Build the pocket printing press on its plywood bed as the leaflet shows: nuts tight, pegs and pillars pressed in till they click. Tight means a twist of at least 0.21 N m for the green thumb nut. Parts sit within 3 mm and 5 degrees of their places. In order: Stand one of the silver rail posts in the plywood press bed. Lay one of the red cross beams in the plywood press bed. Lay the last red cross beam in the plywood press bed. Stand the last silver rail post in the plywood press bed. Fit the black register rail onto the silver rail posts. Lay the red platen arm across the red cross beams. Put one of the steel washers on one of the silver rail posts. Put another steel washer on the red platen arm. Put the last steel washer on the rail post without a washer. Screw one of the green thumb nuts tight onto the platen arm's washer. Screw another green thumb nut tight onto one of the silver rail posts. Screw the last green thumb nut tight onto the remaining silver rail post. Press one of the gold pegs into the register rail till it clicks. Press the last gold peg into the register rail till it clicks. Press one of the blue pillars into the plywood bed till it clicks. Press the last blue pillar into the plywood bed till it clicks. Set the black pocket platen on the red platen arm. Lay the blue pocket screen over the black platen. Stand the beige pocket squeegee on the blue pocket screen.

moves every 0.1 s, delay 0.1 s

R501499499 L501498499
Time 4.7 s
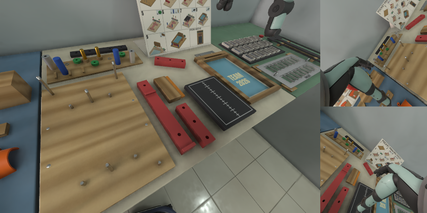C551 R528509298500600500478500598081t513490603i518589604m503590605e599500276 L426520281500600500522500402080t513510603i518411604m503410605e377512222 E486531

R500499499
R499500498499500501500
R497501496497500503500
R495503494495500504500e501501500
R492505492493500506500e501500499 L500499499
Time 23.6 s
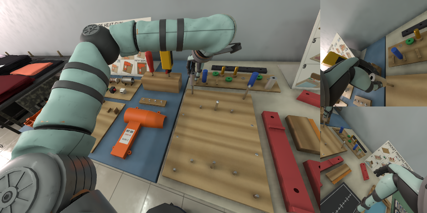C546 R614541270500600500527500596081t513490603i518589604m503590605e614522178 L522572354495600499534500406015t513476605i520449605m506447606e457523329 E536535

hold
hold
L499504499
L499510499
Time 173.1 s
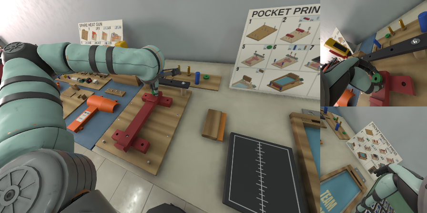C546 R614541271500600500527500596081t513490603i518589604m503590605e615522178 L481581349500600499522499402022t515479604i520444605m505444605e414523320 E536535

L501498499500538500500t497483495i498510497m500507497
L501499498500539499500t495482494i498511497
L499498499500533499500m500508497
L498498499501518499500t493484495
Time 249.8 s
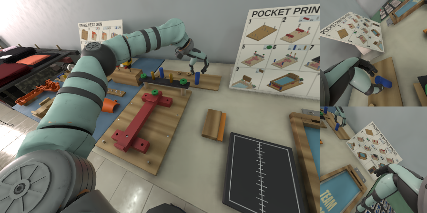C546 R614541271500600500527500596081t513490603i518589604m503590605e615522178 L531582375500600500400500492030t512482604i520439605m505439605e449533331 E536535

L499507499
L499501499
hold
Lt500497500i500502500m500502500
Lt500495500i500505500m500504500
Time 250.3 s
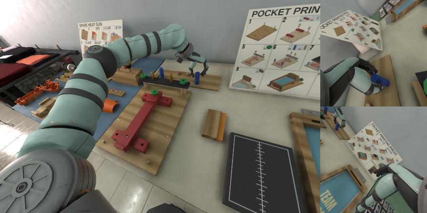C546 R614541271500600500527500596081t513490603i518589604m503590605e615522178 L531585375500600500400500492030t512482604i520439605m505439605e449535332 E536535

Lm500504500
Lt500496500i500505500m500505500
Lt500497500i500505500m500504500
Lt500497500i500505500m500504500
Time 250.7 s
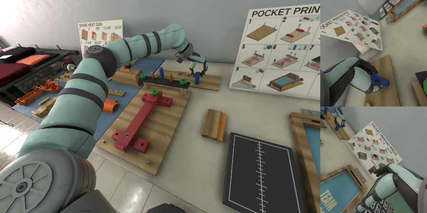C546 R614541271500600500527500596081t513490603i518589604m503590605e615522178 L531585375500600500400500492021t513477604i520444605m505443605e449535332 E536535

Lt500502500i500505500m500505500
Li500499500
Lt501495499i500502499m500501499
Lt501484496i499506498m500503498
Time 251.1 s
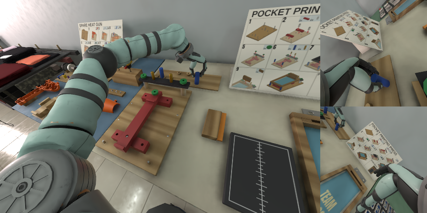C546 R614541271500600500527500596081t513490603i518589604m503590605e615522178 L531585375500600500400500492018t512479604i520447606m505448605e449535332 E536535

Lt502481494i499508497m500505497
Lt501484495
L499497498i499509497m500507497
L499488499
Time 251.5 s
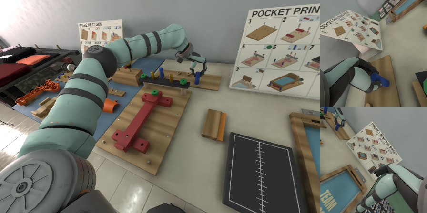C546 R614541271500600500527500596081t513490603i518589604m503590605e615522178 L531585375500600500400500492014t513475604i520447605m505447605e449535332 E536535

L499478499t502485495
L499472499t502484495i498509497
L499469499
L499468499t502483495i498510497m499508497
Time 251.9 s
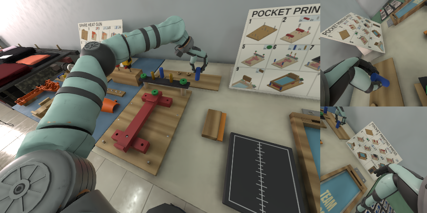C546 R614541271500600500527500596081t513490603i518589604m503590605e615522178 L531577375500600500400500492014t512475604i521448605m505448605e449532331 E536535

L499468499t502483494
L500468499t502482494
L500469498
L499472499i498511496
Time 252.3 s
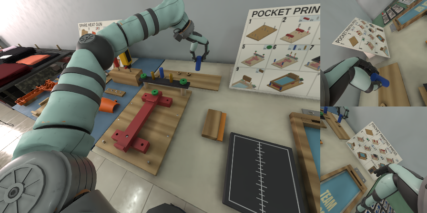C546 R614541271500600500527500596081t513490603i518589604m503590605e615522178 L531566375500600500400500492014t512475604i521448605m505448605e451527330 E536535

L499476499t503481493m500508496
L499484499
L499492499t503480493i497511496m500509496
L499497499
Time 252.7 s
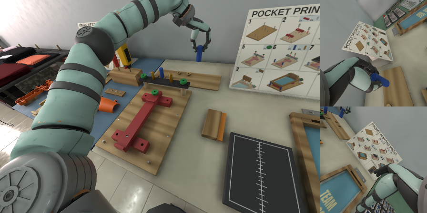C546 R614541271500600500527500596081t513490603i518589604m503590605e615522178 L531554375500600500400500492014t513474604i521448605m505448605e453523329 E536535

Li497512496
Lt503479492
hold
hold
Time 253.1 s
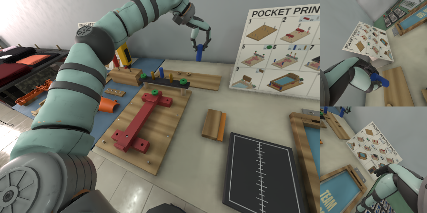C546 R614541271500600500527500596081t513490603i518589604m503590605e615522178 L531554375500600500400500492014t513475604i520448605m505448605e453523329 E536535

B500500504
B500500517
B500501533
B500501548
